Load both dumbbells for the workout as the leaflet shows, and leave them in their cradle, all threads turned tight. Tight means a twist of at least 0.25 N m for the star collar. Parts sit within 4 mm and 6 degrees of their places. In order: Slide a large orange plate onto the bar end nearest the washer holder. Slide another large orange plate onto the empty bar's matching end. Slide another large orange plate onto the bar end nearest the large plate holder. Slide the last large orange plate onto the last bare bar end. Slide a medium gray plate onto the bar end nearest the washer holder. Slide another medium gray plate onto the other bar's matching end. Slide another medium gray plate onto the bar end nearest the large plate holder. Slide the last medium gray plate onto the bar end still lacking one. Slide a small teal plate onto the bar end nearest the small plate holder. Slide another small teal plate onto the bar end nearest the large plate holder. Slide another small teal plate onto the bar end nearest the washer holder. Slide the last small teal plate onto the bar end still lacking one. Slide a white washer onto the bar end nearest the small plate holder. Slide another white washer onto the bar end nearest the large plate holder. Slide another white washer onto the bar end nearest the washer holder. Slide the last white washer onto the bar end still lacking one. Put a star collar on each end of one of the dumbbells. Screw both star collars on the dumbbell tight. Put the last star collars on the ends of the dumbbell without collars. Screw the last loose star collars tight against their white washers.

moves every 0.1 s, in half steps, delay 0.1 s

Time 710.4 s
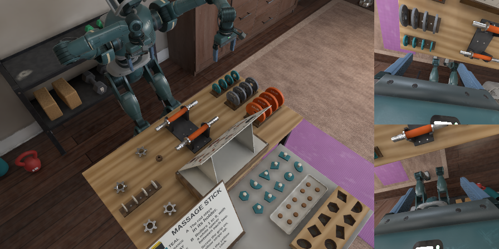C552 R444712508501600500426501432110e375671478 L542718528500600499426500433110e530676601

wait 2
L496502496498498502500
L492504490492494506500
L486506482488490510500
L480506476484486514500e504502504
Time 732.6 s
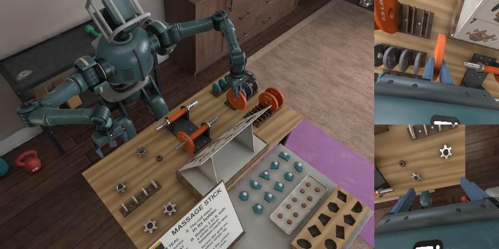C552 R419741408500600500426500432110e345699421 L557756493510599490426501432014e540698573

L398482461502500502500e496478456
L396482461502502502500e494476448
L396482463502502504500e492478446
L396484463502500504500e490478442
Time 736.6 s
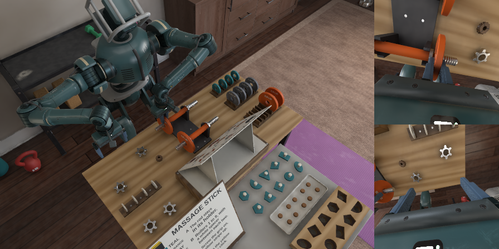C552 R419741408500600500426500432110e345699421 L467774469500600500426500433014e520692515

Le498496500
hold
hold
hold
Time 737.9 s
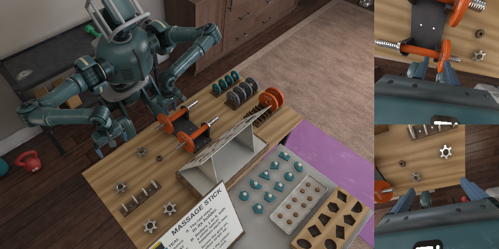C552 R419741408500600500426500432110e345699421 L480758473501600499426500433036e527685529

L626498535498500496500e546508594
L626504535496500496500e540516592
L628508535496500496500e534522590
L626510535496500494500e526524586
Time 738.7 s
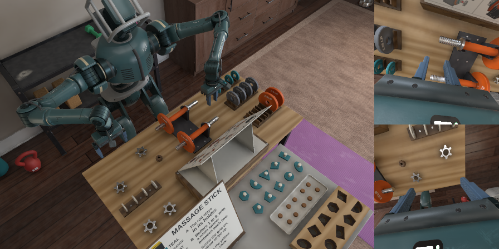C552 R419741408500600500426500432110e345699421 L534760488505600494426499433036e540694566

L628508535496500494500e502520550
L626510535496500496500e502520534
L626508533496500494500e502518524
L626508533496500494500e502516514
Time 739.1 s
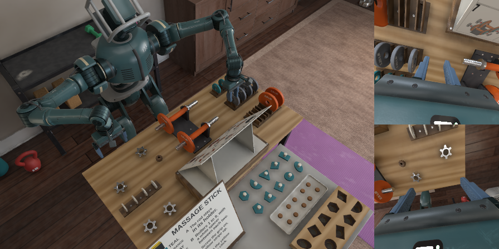C552 R419741408500600500426500432110e345699421 L562762496508599490426500433036e540698574

L624508533496500496500e502516504
L628508535498500496500e504518490
L626508535498500496500e504516478
L622508533498500496500e504516464
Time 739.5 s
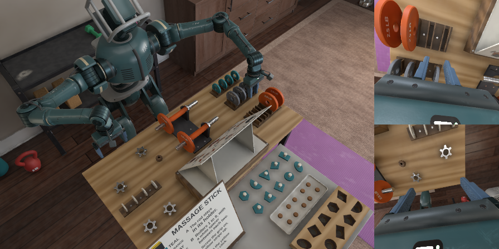C552 R419741408500600500426500432110e345699421 L586764503510599489426500433036e541701574

L602506525498500496500
L574504516
L538502506
hold
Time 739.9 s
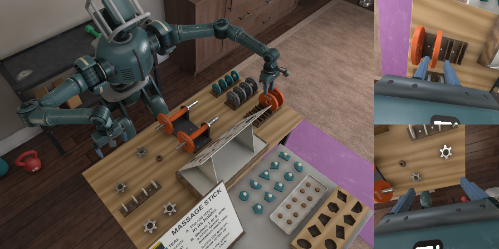C552 R419741408500600500426500432110e345699421 L605765509511599487426500433036e542705565

hold
hold
L504524496
L506548494500498500500
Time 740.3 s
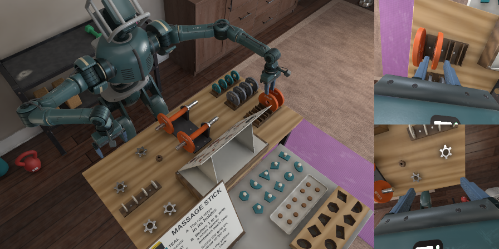C552 R419741408500600500426500432110e345699421 L606767508512598487426500433036e542706563

L506556492
L504546492
L502526494
hold
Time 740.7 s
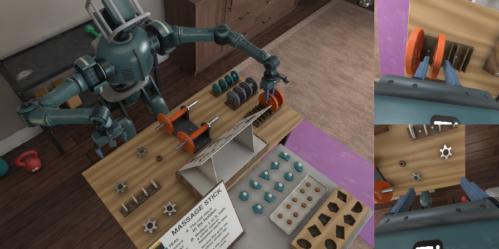C552 R419741408500600500426500432110e345699421 L607776507511599488426500432036e542711560

hold
L500500500500500500464
L500500500
hold
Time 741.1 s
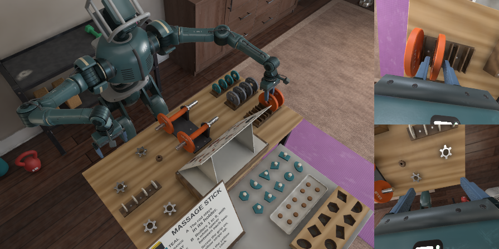C552 R419741408500600500426500432110e345699421 L607776507512599487426500432028e542711560

hold
hold
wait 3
L500472500
L498448500
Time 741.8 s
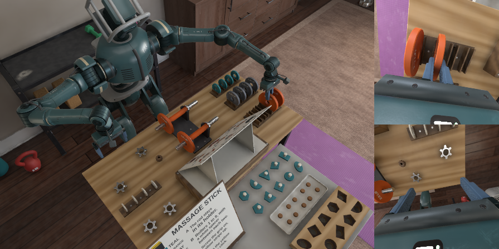C552 R419741408500600500426500432110e345699421 L607776507512599487426500432014e542711560

L494428494e496462512
L480428492
L450456482
L424474476500500502500
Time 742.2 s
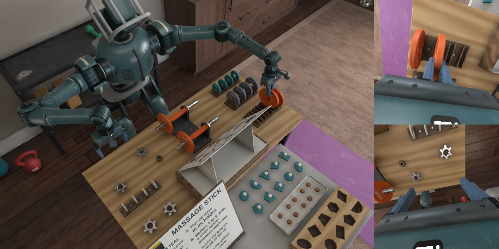C552 R419741408500600500426500432110e345699421 L604765506512599488426500432014e542704564

L406488472504500504500
L402492469504500504500e498484518
L398502469506500506500e496484510
L402502471504500506500e498484500
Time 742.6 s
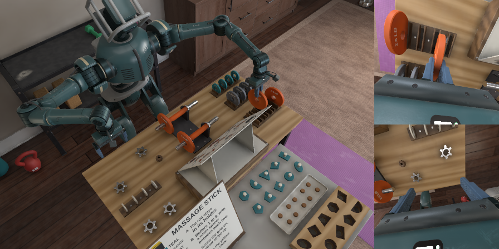C552 R419741408500600500426500432110e345699421 L587765501510599491426501432014e541702569

L402502471504500506500e500488490
L402502469506500506500e500494484
L402504465506502506500e500494472
L404508463506502506500e498490466
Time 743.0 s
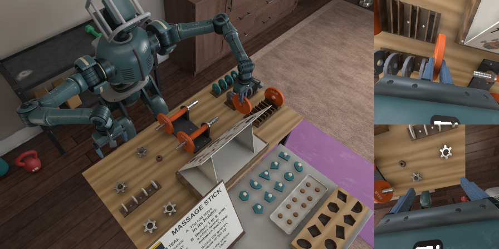C552 R419741408500600500426500432110e345699421 L566767494505600495427501432014e541700568

L406512458504500506500e498492456
L412514456504500506500e496494450
L428516458
L448512466502500502500
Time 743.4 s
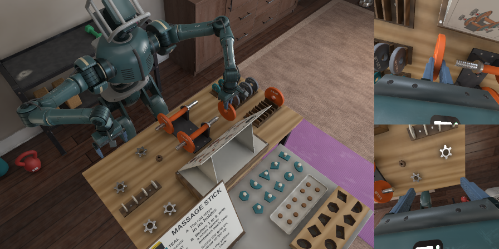C552 R419741408500600500426500432110e345699421 L546771485501600499426500433014e541699559

L472502480
hold
hold
hold
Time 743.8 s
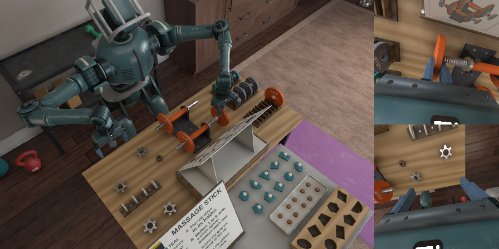C552 R419741408500600500426500432110e345699421 L539774481500600500426500432014e540699553

L500494500
hold
L498494498
L494492494
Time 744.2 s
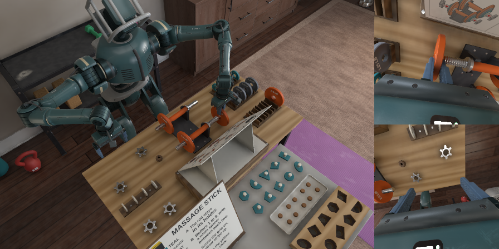C552 R419741408500600500426500432110e345699421 L539774481500600500426500432014e540699553

L490494492
L490492492
L490492492
L488492488
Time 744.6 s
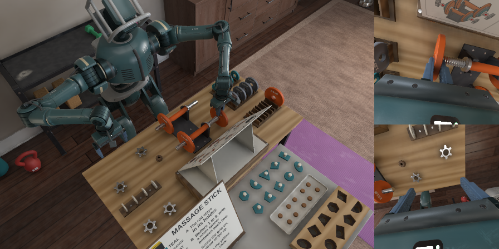C552 R419741408500600500426500432110e345699421 L537774479500600500426500433014e540699551

L478492482
L468492470
L458494462e490496460
L454494460e486492454
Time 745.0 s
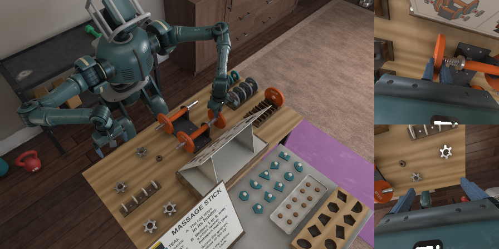C552 R419741408500600500426500432110e345699421 L533774475500600500426500433014e539699547

L458494462e486494458
L466494470e488498466
L478494480e492498478
L490494490e496498490
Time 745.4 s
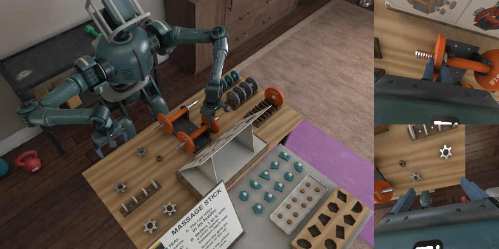C552 R419741408500600500426500432110e345699421 L524774467500600501426500433014e536699538

L498500498498500500514e498496496
L498500498498500500500e500498502
hold
hold
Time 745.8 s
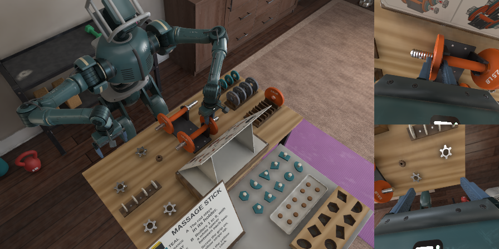C552 R419741408500600500426500432110e345699421 L523773466500600500426500433028e536698537

hold
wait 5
L500500502
hold
L500500500
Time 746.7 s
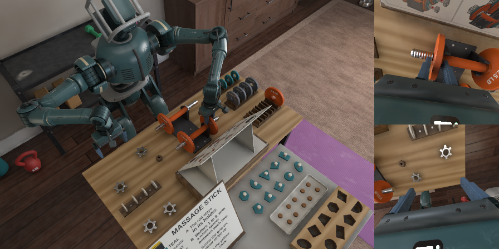C552 R419741408500600500426500432110e345699421 L523774466500600500426500433028e536699538

hold
L500496500500500500508
L502470502
L510440506
L534428520498500498500
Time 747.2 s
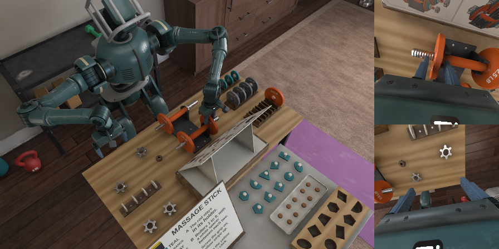C552 R419741408500600500426500432110e345699421 L524770467500600500426500433036e536696539

L562434536496500496500
L586460552492500494500e514484574
L604486561492500492500e516498584
L614502567490500490500e516516586
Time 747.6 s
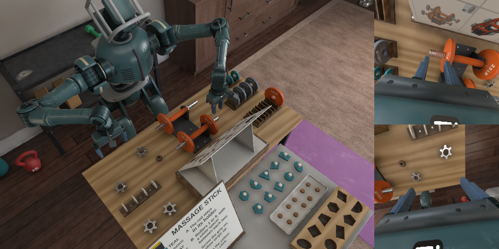C552 R419741408500600500426500432110e345699421 L536759474503600496426500433036e538693550

L616510569490500488500e512522584
L616514569490500488500e506522578
L616512567490500490500e502522568
L616512569490500490500e500524560
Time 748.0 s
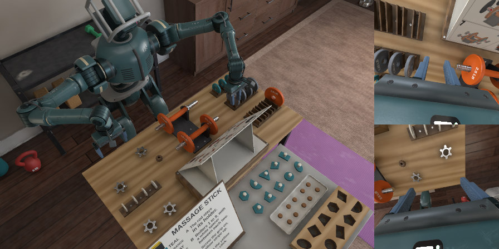C552 R419741408500600500426500432110e345699421 L560760488510599489426500433036e541697568

L618512569488500488500e498526556
L618512569488500488500e496522546
L618512569490500488500e496520534
L616512569490500490500e498522522
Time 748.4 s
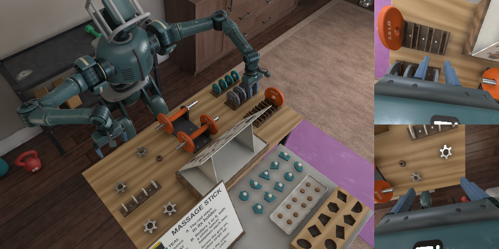C552 R419741408500600500426500432110e345699421 L586763503517596480426500433036e540702580

L610510565492500492500e502520504
L594510558496498494500e504516490
L568508542e506510480
L536502520
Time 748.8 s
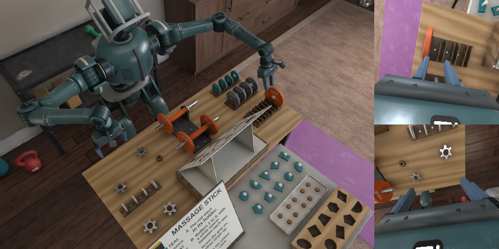C552 R419741408500600500426500432110e345699421 L610765519523594475426500433036e541707580

hold
L500500498
hold
L500504498
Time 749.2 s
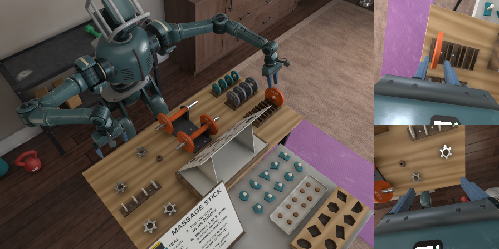C552 R419741408500600500426500432110e345699421 L613765520523594475426500433036e541707579

L506524494
L512546488
L514552486
L512544488
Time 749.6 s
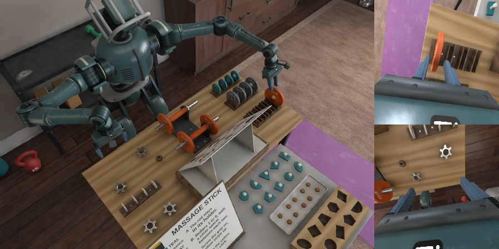C552 R419741408500600500426500432110e345699421 L615770519523594475426500432036e542709576

L506524494
L502508498
hold
L500500500500500500464
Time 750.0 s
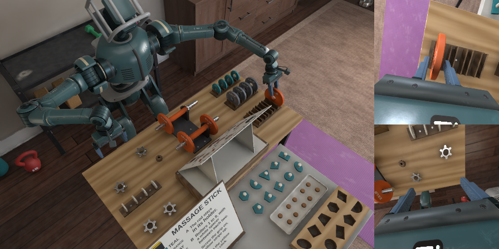C552 R419741408500600500426500432110e345699421 L616777517523594475426500432036e542712573

hold
hold
hold
hold
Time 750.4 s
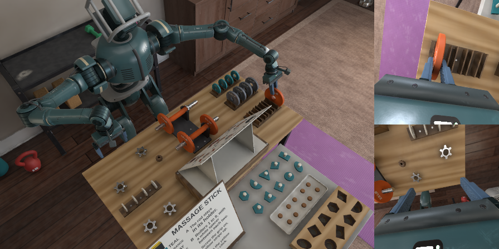C552 R419741408500600500426500432110e345699421 L616777517523594475426500432014e542712573

hold
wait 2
L500470500
L498440502
L492416504
